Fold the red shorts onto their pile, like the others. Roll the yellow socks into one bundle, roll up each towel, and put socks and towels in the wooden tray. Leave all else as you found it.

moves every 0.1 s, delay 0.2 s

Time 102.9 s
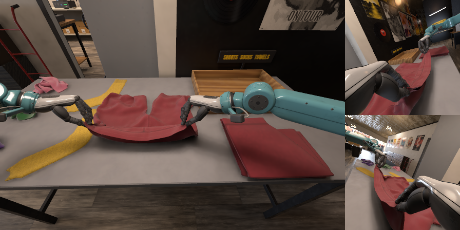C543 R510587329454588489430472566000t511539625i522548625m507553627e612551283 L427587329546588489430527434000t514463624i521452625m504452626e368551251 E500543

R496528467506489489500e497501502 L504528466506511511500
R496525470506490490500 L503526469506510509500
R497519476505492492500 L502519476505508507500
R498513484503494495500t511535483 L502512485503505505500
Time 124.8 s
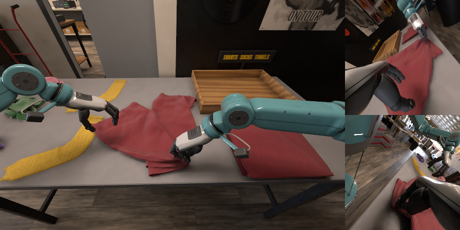C543 R511603309500600499400500501000t504548620i520540622m504566624e603549290 L436589335500600500416500446056t515489624i521418626m504418625e375553267 E500543

R501503500 L481514519501489500500
R501502500 L488510513501493501500
L495505506
L499501501500499500500
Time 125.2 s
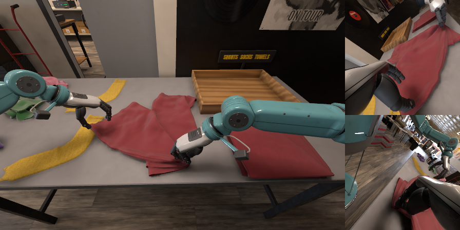C543 R511604308500600499400500501000t504548620i520540622m504566624e603549290 L428594343500600500425500434056t515489624i521418626m504418625e375553266 E500543

hold
hold
L500504499
L500509499500499500500
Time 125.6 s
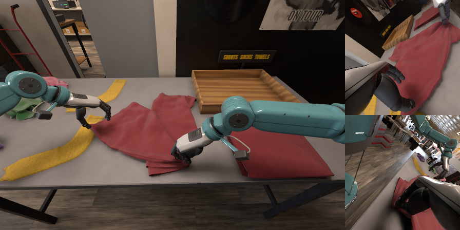C543 R511604308500600499400500501000t504548620i520540622m504566624e604549290 L427595344500600500426500433056t515489624i521418626m504418625e375554267 E500543

L499515498500498500500
L499518497500498500500
L499520496500498500500
L500519496500498500500
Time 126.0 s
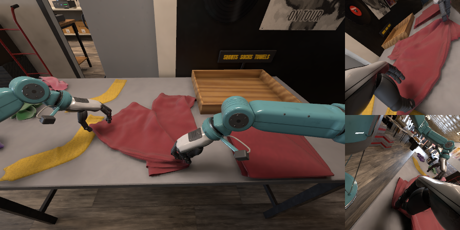C543 R511604308500600499400500501000t504548620i520540622m504566624e604549290 L427601343500600500427500431056t515489624i521418626m504418625e375555265 E500543

L500516497500498500500
L499511498
L499506499500499500500
hold
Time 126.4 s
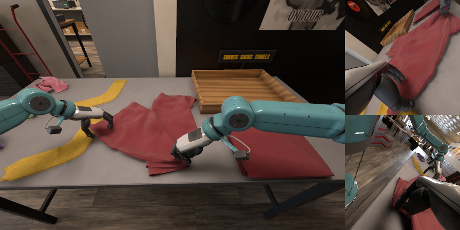C543 R511604308500600499400500501000t504548620i520540622m504566624e604549290 L427607342500600500429500430056t515489624i521418626m504418625e374557264 E500543

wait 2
L500501500
L500503500
L500505500
L500505500
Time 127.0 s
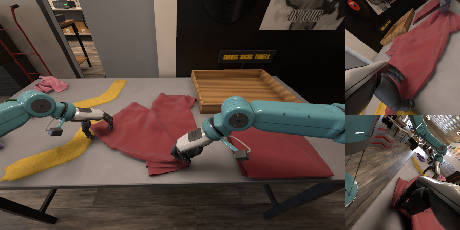C543 R511604308500600499400500501000t504548620i520540622m504566624e604549290 L426608342500600500429500429056t515489624i521418626m504418625e374558263 E500543

L500505500
L500505500
L500505500
L500505500
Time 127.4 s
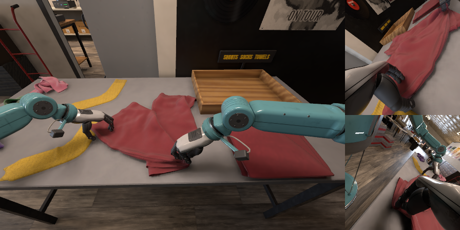C543 R511604308500600499400500501000t504548620i520540621m504566624e604549290 L427610342500600500429500429056t515489624i521418626m504418625e374558263 E500543

L500505500
L500506500
L500500500
hold
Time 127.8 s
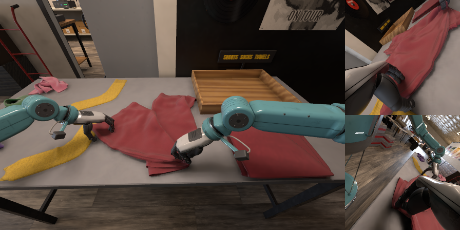C543 R511604308500600499400500501000t504548620i520540621m504566624e603549290 L427612342501600500429501429056t515489624i521418626m504419625e374559263 E500543

Lm500499500
hold
Lm501499500
hold
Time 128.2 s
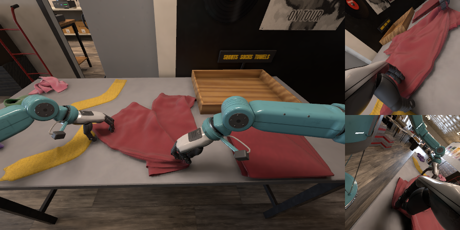C543 R511604308500600499400500501000t504548620i520540621m504566624e604549290 L427611342500600500429500429056t515489624i521418626m504418625e374559263 E500543

Li501499499
L500502500
Lm500499501
L500503500
Lm499498501
hold
Li499500501
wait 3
Lt501494500i500505500m500504500
Lm500505500
Li500505500m500505500
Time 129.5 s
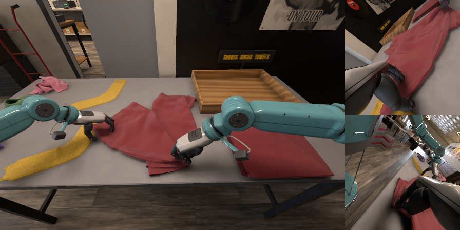C543 R511604308500600499400500501000t504548620i520540621m504566624e603549290 L427612342501600500429501429056t515489624i521418626m504418625e374559263 E500543

L499504499t500496500i500505500m500505500
Lt500496501i500505500m500505501
Li500505500
Lt500497500i500506500m500505500
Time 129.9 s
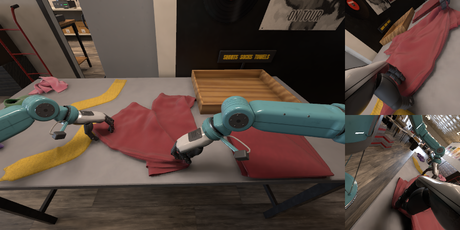C543 R511604308500600499400500501000t504548620i520540621m504566624e603549290 L427612342501600501429501429045t515483624i521423626m504424625e374559263 E500543

Lt500496500i500506500m500506500
L499504499499500501500t500495500i500506500
Li500506500m500505500
Lt500495500i500506500m500505500
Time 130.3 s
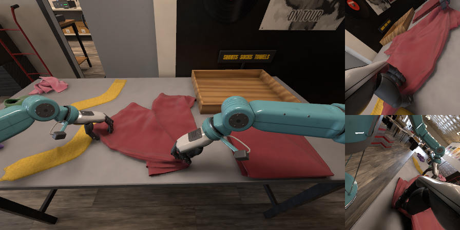C543 R511604308500600499400500501000t504548620i520539621m504566624e603549290 L427612342501600501429501429035t516479625i521428626m504430625e374559263 E500543

L498505499t499495500i500507500m500505500
Lt499495500i500507500m500505500
Lt500495500i500507500m500505500
L498504498t500495500i500508499m500505500
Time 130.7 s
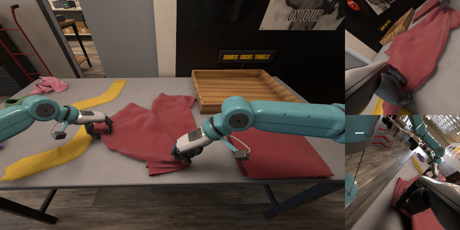C543 R511604308500600499400500501000t504549620i520539621m504566624e603549290 L427612342501600501429501429023t515473625i521434626m504435625e374559264 E500543

Lt500494500i500508499m500505500
Lt500494500i500507500m500505500
L499504499t500494500i500506500m500505500
Lt500493499i500507499m500506500
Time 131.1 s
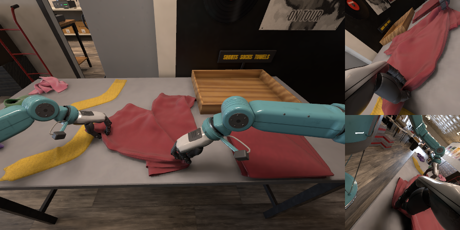C543 R511604308500600499400500501000t504549620i520539621m504566624e603549290 L427612342501600501429501429012t515468625i521442626m504441625e374559263 E500543

Lt500492499i500502499m500506500
Lt500496499m500506499
Lt500491497i499506498m500503498
Lt502478492i498515495m500507496
